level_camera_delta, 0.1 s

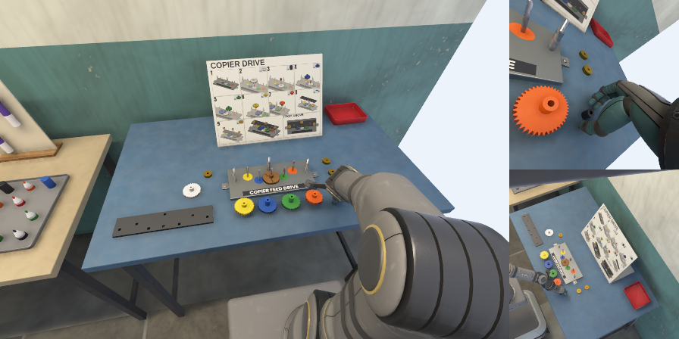R 252 557 410, 4 100 2, 58 -4 81, 32, tips 13 17 104, 20 62 105, 5 62 105. Base. Head -9 47. Camera 574, 0 73 69, 100 0 0

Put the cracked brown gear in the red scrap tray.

R500495500500500500501t500499500i500500500m500500500 B500500500
